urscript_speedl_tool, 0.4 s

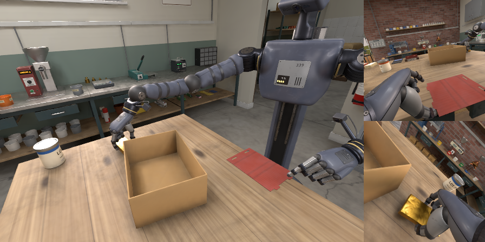R -265 405 608, 0 100 -1, -75 -1 -66, 33, tips 15 13 124, 15 79 125, 6 44 64, -10 41 57, -22 41 52. L 336 389 397, -56 78 26, 76 37 54, 51, tips 15 -2 125, 15 -92 126, 6 -44 74, -10 -41 66, -22 -39 60. Base. Camera 435, -2 45 89, 100 5 0

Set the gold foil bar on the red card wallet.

speedl(in_tool([-0.002, 0.001, -0.047, 0.00, 0.00, 0.00]), a=5) # right
rq_move(206) # right
set_thumb([0.000, 0.000, 0.000]) # right
set_index([0.000, 0.000, 0.000]) # right
set_middle([0.000, 0.000, 0.000]) # right
set_ring([0.000, 0.003, -0.003]) # right
set_little([-0.001, 0.003, -0.003]) # right
speedl(in_tool([0.000, 0.000, 0.000, 0.00, 0.00, 0.00]), a=5) # left
rq_move(119) # left
set_thumb([0.000, 0.000, 0.000]) # left
set_index([0.000, 0.000, 0.000]) # left
set_middle([0.000, 0.000, 0.000]) # left
set_ring([0.000, 0.000, 0.000]) # left
set_little([0.000, 0.000, 0.000]) # left
set_base([0.000, 0.000, 0.000])
